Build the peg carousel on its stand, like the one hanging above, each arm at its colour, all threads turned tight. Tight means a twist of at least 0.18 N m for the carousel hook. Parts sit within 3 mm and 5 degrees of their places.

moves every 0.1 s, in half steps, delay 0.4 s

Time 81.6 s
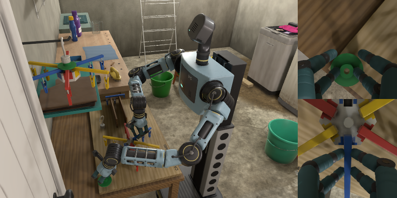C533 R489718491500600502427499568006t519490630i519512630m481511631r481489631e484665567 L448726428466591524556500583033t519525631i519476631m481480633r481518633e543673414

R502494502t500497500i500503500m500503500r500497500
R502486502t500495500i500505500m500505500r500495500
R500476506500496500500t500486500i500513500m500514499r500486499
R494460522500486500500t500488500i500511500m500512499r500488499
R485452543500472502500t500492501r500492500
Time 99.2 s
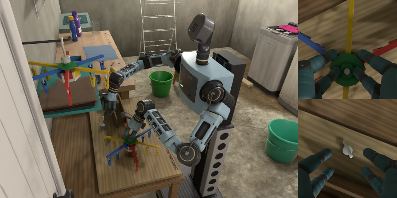C533 R434711538465589472438500578050t519467631i519533631m481533631r481467631e498661615 L475710480458591506519502598033t519525631i519476631m481480633r481518633e545682421

R498506496
R494516494
R487536489
R481552485
R477566480
R474574476500500500500
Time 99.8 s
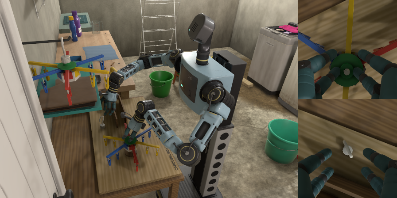C533 R434711538465589472438500578050t519467631i519533631m481533631r481467631e498661615 L474710480458591506519502598033t519525631i519476631m481480633r481518633e545682421

R474574476
R476568478e487524457
R481554483 Le504506502
R487538489
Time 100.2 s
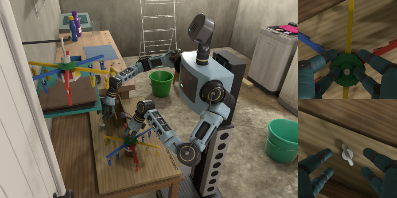C533 R430721535465590472438500578050t519467631i519533631m481533631r481467631e496666609 L474710480458591506519502598033t519525631i519476631m481480633r481518633e545682421

hold
hold
hold
R502500500
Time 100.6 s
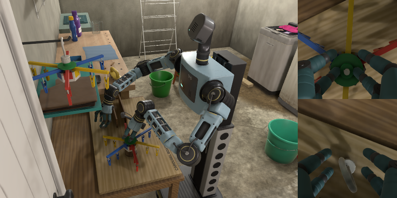C533 R426731531466590472438501578050t519467631i519533631m481533631r481467631e495669604 L474710480458591506519502598033t519525631i519476631m481480633r481518633e545682421

hold
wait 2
Rm500491500r500508500
Rm500493501r500506501
Rm500493501r500506501
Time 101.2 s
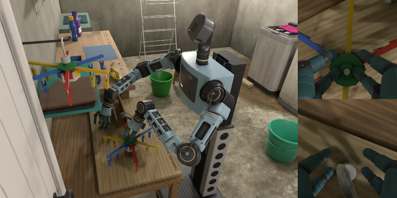C533 R425734531465590472438500578050t519467631i519533631m481533631r481467631e494670603 L474710480458591506519502598033t519525631i519476631m481480633r481518633e545682421

Rm500493501r500506501
Rm500492500r500507501
Rm500492499r500508500
Rm500491499r500508499
Rm500491499r500509499
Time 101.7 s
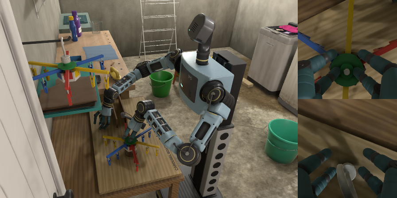C533 R425734531465590472438500578050t519467631i519533631m481526632r481473632e494670603 L475710480458591506519502598033t519525631i519476631m481480633r481518633e545682421

hold
Rr500509498
Rm500492498
hold
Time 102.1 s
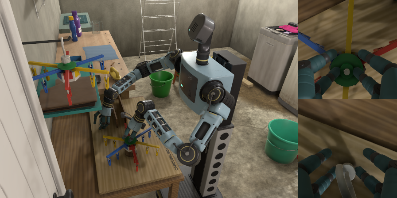C533 R425734531465590472438500578050t519467631i519533631m481520632r481478633e494670603 L475710480458591506519502598033t519525631i519476631m481480633r481518633e545682421

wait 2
L502500498m500506499r500494499
R502496498 L502498498m500502500r500498500
R504488496 Lt500501500i500499500m500499500r500501500
R509472491500498500500 L504496498t500504500i500496500m500497500r500503500
R524446474500496500500 L506492498t500506500i500494500m500495499r500505499
R544418453500494500500 L510484495500502502500t500510500i500490500m500484498r500519498
R570394425500490500500 L519476481498504502500t500505500i500494500m500488498r500515498
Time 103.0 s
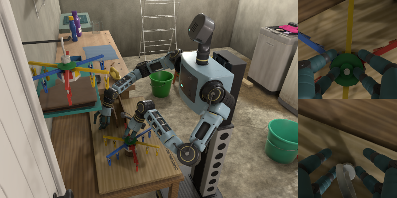C533 R426733531465590472438500578050t519467631i519533631m481520633r481478633e494670603 L475710480458591506519502598033t519525631i519476631m481479634r481518633e545682421

R589382404500486500500e476476476 L531470460494506500500m500492498r500509498
R602380389500484500500e469480458 L542474427486512497500m500499499r500502499
R609390384500484498500e464482441 L548482397478518496500
R611412380500484498500e465492425 L551490373474522494500r500499500
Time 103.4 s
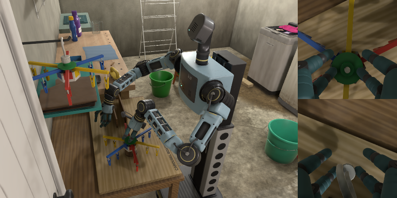C533 R430724526466590471436500577050t519467631i519533631m481520633r481478633e494669603 L475709480458590506519502598048t519533631i519469631m481470633r481529632e545682421

R611438380500484498500e470498414 L555494360472524494500
R611464380500484500500e477506404 L553494354471526492500
R609484386500484500500e485510401 L551494351471526492500
R600500395500486500500e493514407 L551494349469526490500
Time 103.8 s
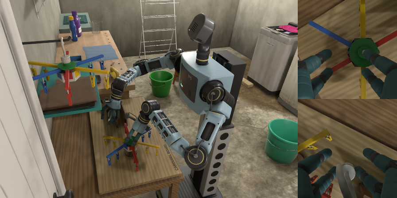C533 R448703505469590468429500570050t519467631i519533631m481520633r481478633e488665595 L483705465459591501528512595050t519533631i519467631m481466631r481534631e554676409

R587512410498488500500e500514418 L553494352471526490500
R563518436498490498500 L554494362473524488500
R541518461 L553494378475522490500
R519512483 L545496409481516491500
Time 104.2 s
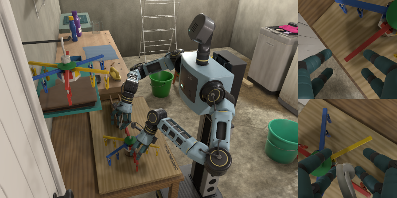C533 R464699488471590466423500564050t519467631i519533631m481520633r481478633e485666583 L490704443462592493541524588050t519533631i519467631m481466631r481533631e567667399

L532496440486512493500
L518498471
L509498489
L504498498498500500500
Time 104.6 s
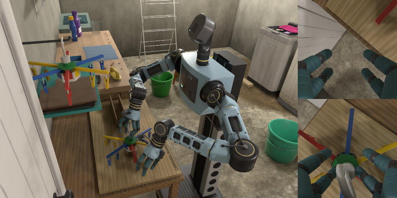C533 R475702477474590465420500560050t519467631i519533631m481520633r481478633e485668572 L499703419466593484555534577050t519533631i519467631m481466631r481533631e584651392

hold
hold
hold
hold
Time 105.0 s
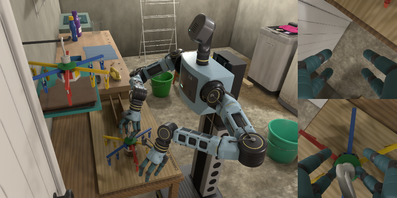C533 R475703476474590464420501560050t519467631i519533631m481520633r481478633e486668571 L502703413467593481558535573050t519533631i519467631m481466631r481533631e589644392

hold
R500500506 L500498504
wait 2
L502498504
hold
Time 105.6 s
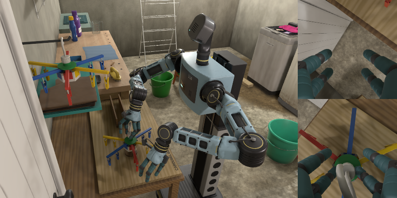C533 R475702476474590464420501560050t519467631i519533631m481520633r481478633e486668571 L502703413467592481558536573050t519533631i519467631m481466631r481533631e590643392

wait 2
R502500502500500502500
R504502502502500502500
R504506500
R504506500
R504508502
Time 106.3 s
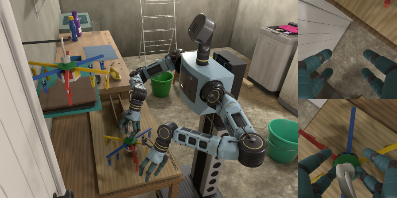C533 R475703477474590464420501560050t519467631i519533631m481520633r481478633e486668571 L502703413467592481558536573050t519533631i519467631m481466631r481533631e589644392

R502510502
R502510502
hold
hold
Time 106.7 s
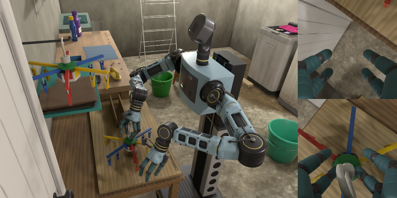C533 R475704476473590465420500560050t519467631i519533631m481520633r481478633e486669571 L502703413467592481558536573050t519533631i519467631m481466631r481533631e589644392

hold
R502498502m500496499r500504499
R502498504m500499500r500499500
R502496504t500498500i500502500m500502500r500498500
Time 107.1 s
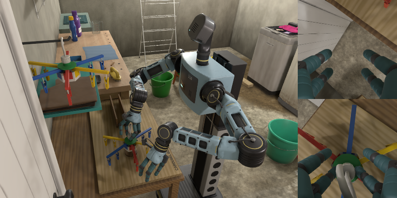C533 R475705476473590465420500560050t519467631i519533631m481520633r481479633e486669571 L502703414467592481558536573050t519533631i519467631m481466631r481533631e589644392

R502494504t500495500i500505500m500504500r500496500
R505484508500498500500m500510499r500490499
R509468513504496498500t499500500i500501500m500514498r500488498
R513442517518486495500t500504500i500497500m500510498r500492498
R515420519533472488500i500496500m500505499
R511416515550456480500m500501499r500500499
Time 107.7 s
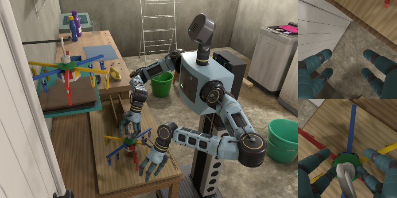C533 R475705477473590465420500560056t519464631i519536631m481523633r481475633e486669571 L502703413467592481558536573050t519533631i519467631m481466631r481533631e589644392

R506426506558444472500e482408414
R502450498552448472500m500499500e490410419
R498470494538462477500e497424438
R498486498519478485500e501456466
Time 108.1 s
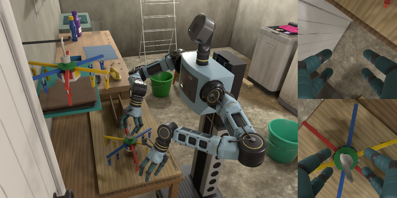C533 R477695479480594473414496552051t519467631i519534631m481534632r481466631e484665569 L502703414467592481558536573050t519533631i519467631m481466631r481533631e589644392

Re499476484
hold
hold
hold
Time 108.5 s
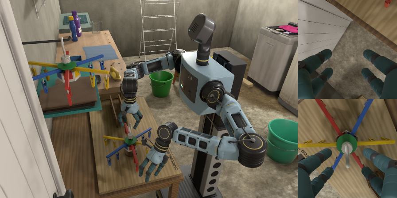C533 R478688479498600498403499526050t519467631i519533631m481533631r481467631e482651556 L502703413467592481558536573050t519533631i519467631m481466631r481533631e589644392

hold
R502502502500458502500t500512500i500488500m500488500r500512501
R502504504500414502500
R500504504500380502500t500511500i500488500m500488500r500512500
R500502502500368502500t500506499i500491498m500490498r500508498
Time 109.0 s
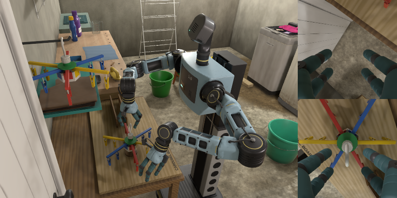C533 R477687479500600500403500523050t519467631i519533631m481533632r481467631e482648555 L502703414467592481558536573050t519533631i519467631m481466631r481533631e589644392

R502500502500366500500t500502500i500496500m500497500r500503500
R502500502500364500500t500507498i500489497m500489497r500511497e498486500
R502498504500366500500t500500501i500500501m500501500r500500501
R502498504500366500500
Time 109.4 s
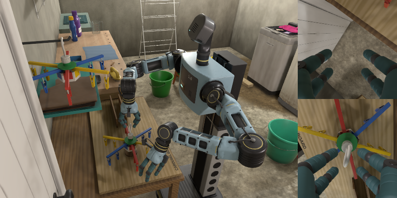C533 R477688479500600500403499476026t519480631i519522631m481521632r481479631e482647555 L502703413467592481558536573050t519533631i519467631m481466631r481533631e589644392

R502498504500366500500t500497501r500496501
R502500502500364500500
R502500502500364500500i500501500
R502500502500366500500e500490500
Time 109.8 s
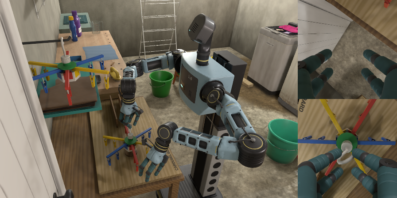C533 R477688479500600499448499414016t519483631i519516630m481515630r481484630e481646556 L502703413467592481558536573050t519533631i519467631m481466631r481533631e589644392

R502498502500366500500
R500500502500366500500
R502510502500366500500
R502522502500380500500
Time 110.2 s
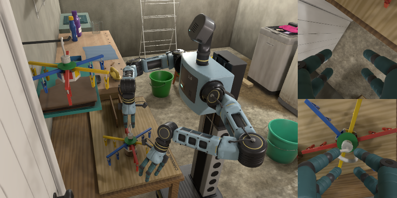C533 R477688479500600499515499401021t519481631i519518632m481519631r481481631e481645556 L502703414467592481558536573050t519533631i519467631m481466631r481533631e589644392

R502532502500454500500
R502534502500540500500e502516502
R502524502500606502500e500510500
R502512504500634502500
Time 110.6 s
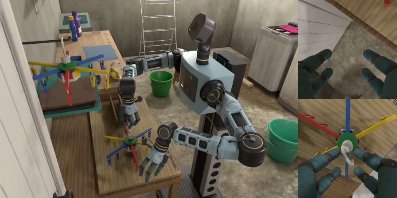C533 R477688479501600500580499440022t519481631i519519631m481519631r481481631e481644556 L502703414467592481558536573050t519533631i519467631m481466631r481533631e589643392

R502502504500640500500
R502498504498642500500
R502500502500642500500m500499500
R502500502500642500500
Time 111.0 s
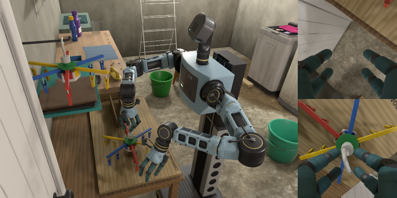C533 R477694479501600500580499440022t519481631i519519631m481519631r481481631e481646556 L502703413467592481558536573050t519533631i519467631m481466631r481533631e589643392

R502500502500642500500e502506494
R502500502500642500500t500501499m500498500
R502500502500642502500
R502500502500642502500t500502499
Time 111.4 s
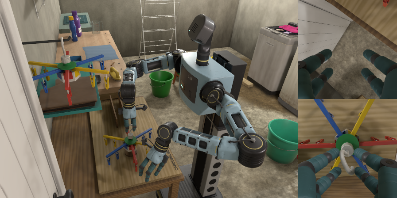C533 R477694480500600500511499401022t519480631i519519631m481520631r481481631e481648556 L502703413467592481558536573050t519533631i519467631m481466631r481533631e589644392

R502498502500642502500t500502500
R502498502498642500500
R502500502498642500500e504514496
R500500502500640500500
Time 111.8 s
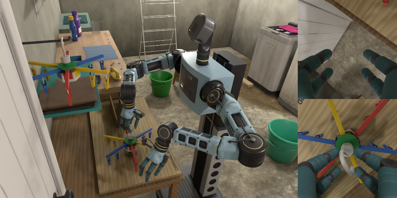C533 R477694479500600500427500432023t519480631i519519631m481519631r481481631e482650555 L502703414467592481558536573050t519533631i519467631m481466631r481533631e589644392

R500500502500640500500e502504494
R502500502500642500500e500498498
R502500502500642502500m500498499
R502498504500634502500e500500498
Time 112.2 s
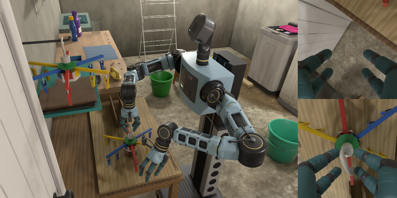C533 R477694479500600500400500497022t519481631i519519631m481519631r481481631e483653555 L502703413467592481558536573050t519533631i519467631m481466631r481533631e589644392

R502498504500596500500
R502498502500552500500
Rt500502500
hold
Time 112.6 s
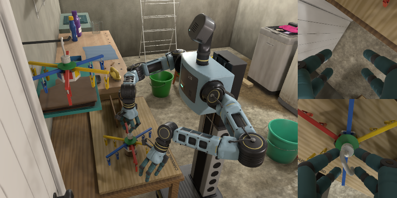C533 R477694479500600501437499578022t519481631i519519631m481519631r481481631e483653554 L502703413467592481558536573050t519533631i519467631m481466631r481533631e589644392

Rt500502499
hold
R500492504500474500500
R500482504498428500500
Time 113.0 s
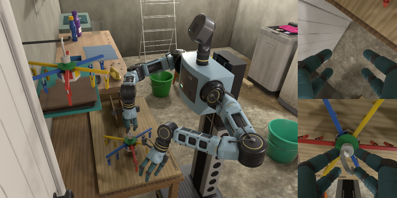C533 R477694479500600501465499594022t519481631i519519631m481519631r481481631e483653554 L502703413467592481558536573050t519533631i519467631m481466631r481533631e589644392

R500472506498386500500
R502466504498362500500t500499500m500500501
R502468504500354500500t500498501e494468502
R502478502500352500500m500501500e496474500
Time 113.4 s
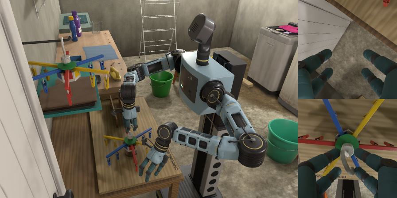C533 R477694479500600501459499591021t519482631i519519631m481519631r481481631e483653554 L502703413467592481558536573050t519533631i519467631m481466631r481533631e589644392

R502488502500352500500e496476498
R502496502500352500500
R502498504500352500500
R502500504500352498500
